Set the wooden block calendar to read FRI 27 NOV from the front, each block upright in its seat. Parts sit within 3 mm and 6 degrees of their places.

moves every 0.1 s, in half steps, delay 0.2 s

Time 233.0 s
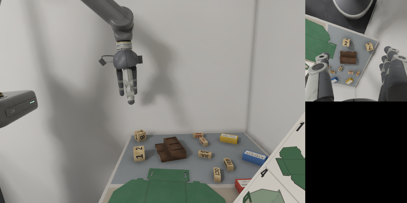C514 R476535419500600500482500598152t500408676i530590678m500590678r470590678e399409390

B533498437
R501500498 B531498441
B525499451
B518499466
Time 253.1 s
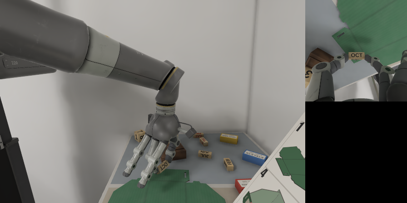C514 R500584374486599510431497428045t500467675i530626655m500535680r470627655e442484303

R410530499548528536500e419552474
R433530500536520525500e452526486
R462528500522512514500e481506493
R483520501510506506500e498502499
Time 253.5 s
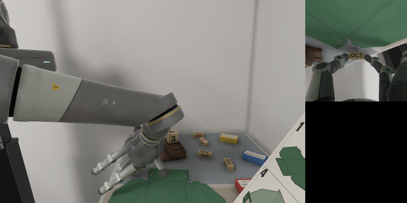C514 R478589375465579550416498445045t500467675i530626655m500535680r470627655e423496296

R496510500
R498504499
hold
R500502500
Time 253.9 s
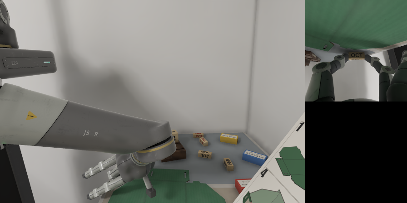C514 R473593375464571560413498450045t500467675i530626655m500535680r470627655e420497295

hold
Rt500499500m500491498
Rm500496499
R500502500498500499500m500501500
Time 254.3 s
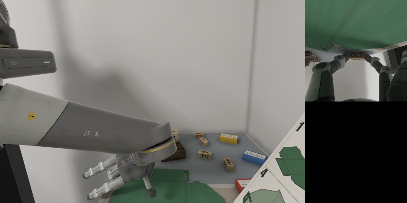C514 R473593375463571560413498450045t500467675i530626655m500535680r470627655e420497295

R500500500t500500499m500503501
Rt500499500m500504500
Rt500497500m500504500
Rt500492500m500507499r500499501
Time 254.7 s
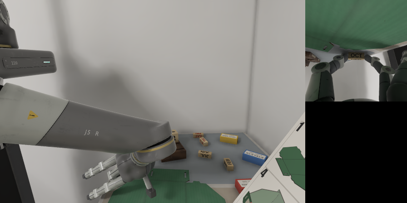C514 R473593375464571560413498450048t500464675i530626655m500536680r470627655e421497295

R500498500i500499501m500505499
R500496500m500502498
R499488502493500496500i500499501m500500499r500499501
R498480503482500491500
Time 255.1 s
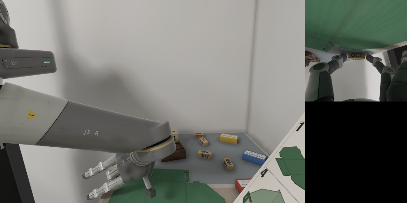C514 R473593375464572560413498450060t500459675i530626656m500542679r470626656e420496295

R496476507469500482500t500499501
R494478510456500476500e525418487
R492480512449500472500e543408499
R491484513447500471500e565408518
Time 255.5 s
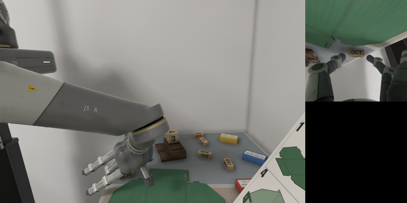C514 R472590376469581549413497451062t500456675i530625656m500542678r470625656e421488292

R491488513447500471500m500499500e582418538
R492492512447500471500e594436558
R495494511451500473500e601452576
R495496511454500475500
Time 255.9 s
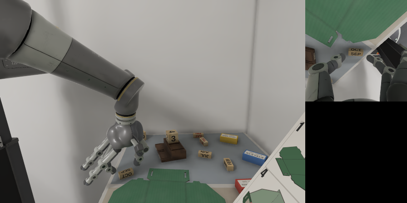C514 R471587378488598513413496452063t500456676i530625656m500542678r470625657e434469295

R496498509456500476500e597482600
R496502509459500479500e588496607
R495504508462502481500e581506614
R496504507464502479500
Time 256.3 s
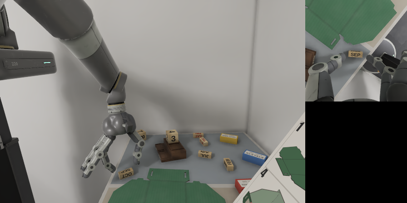C514 R470586379508597479412497453062t500456676i530625656m500541678r470625657e456461314

R496506507464500482500
R496508507466500483500
R497510505468502484500e538522622
R497510505471502486500
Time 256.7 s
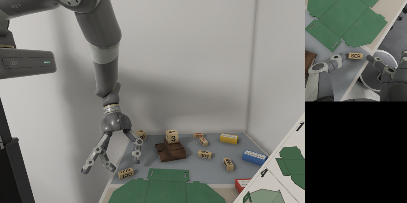C514 R469586380522586454412498453062t500456676i530625656m500541678r470625657e471462339

R498510503479500489500
R499508502487500494500
hold
R498502499
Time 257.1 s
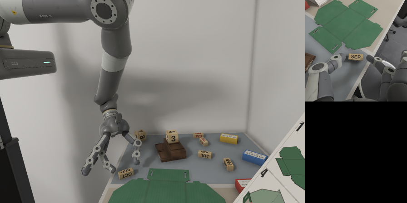C514 R469588381530572438411498454062t500456676i530625656m500541678r470625657e478466363

hold
hold
hold
hold
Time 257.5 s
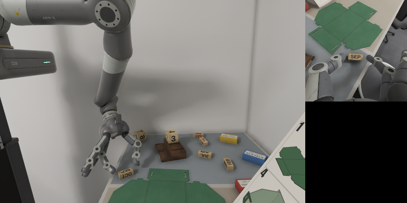C514 R469589381531571436411497454062t500456676i530625656m500541678r470625657e478467365

R500508500500504500500
R500516500500506500500
R500520500500506500500
R500516500e497520501
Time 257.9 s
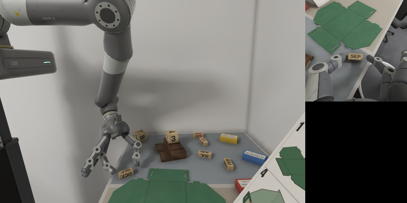C514 R469590381529571436410497456062t500456676i530625656m500541678r470625657e478468365

R500510500500502500500
R500506500
hold
hold
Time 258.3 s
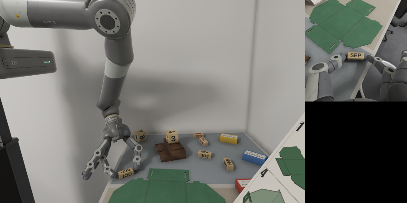C514 R469593381528571435409497458062t500456676i530625656m500541678r470625657e478471366

hold
Rt500509500i500501499m500491500r500501499
hold
Rm500491500
Rm500491500
Rt500504499m500491499
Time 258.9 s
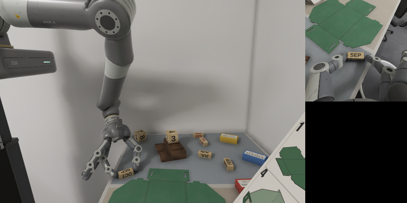C514 R469593381528571435409497458051t500461676i530626656m500535678r470626656e478471366

Rt500506499m500491499
Rt500508498m500489498
Rt500510498m500488498
Rt500512497m500488497
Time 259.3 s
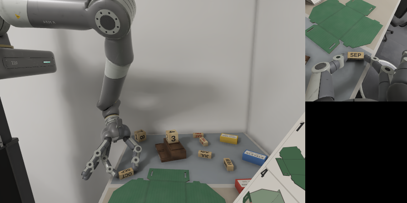C514 R469593381528571435409497458046t500463676i530626656m500532679r470626656e478471366

Rt500513497
hold
hold
R499488497504498500500
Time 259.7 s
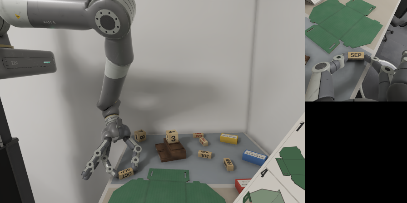C514 R469593381528571435409497458045t500465676i530626656m500533679r470626656e478471366

R500476496509498504500
R503474495518496509500e489470424
R503478495525496513500e479472389
R504484493530494517500e464478370
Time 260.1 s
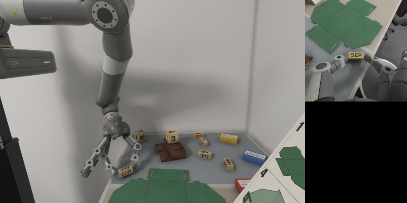C514 R469590381527575439410498457045t500466676i530626656m500534679r470626656e477468362

R505490492533492519500
R505494492535492520500
R505496492536492521500
R506496490540492523500e413502373
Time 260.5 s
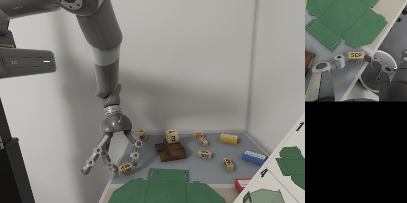C514 R470587380519589459412496452045t500466676i530626656m500534679r470626656e470463336

R506498490542490527500e406504380
R506500490544490528500e407510400
R508500491544490528500e413518418
R509504489544490531500e413554432
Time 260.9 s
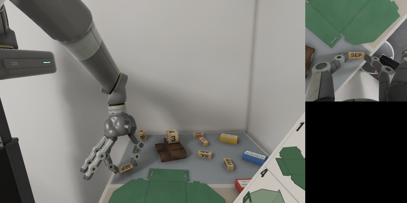C514 R471587379503599487417495445045t500466676i530626656m500534679r470626656e453462310

R509506489545490534500e411588443
R509510489547490535500e432594468
R511514490547490537500e466580495
R512516493545490538500e493572515
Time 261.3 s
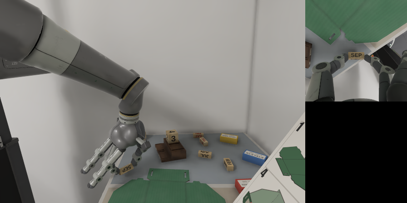C514 R472587377479596519422496437045t500466676i530626656m500534679r470626656e434473296

R509516494538490534500e509568527
R505516496530492527500e517552530
R503518499520496517500e522528526
R502516501509498508500e518510516
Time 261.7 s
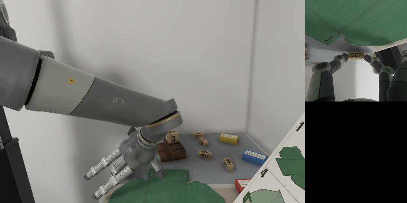C514 R473590376454577544428497431045t500466676i530626656m500534679r470626656e431489298

R500512500e509504508
Re503500502
R500502500500500500500
hold
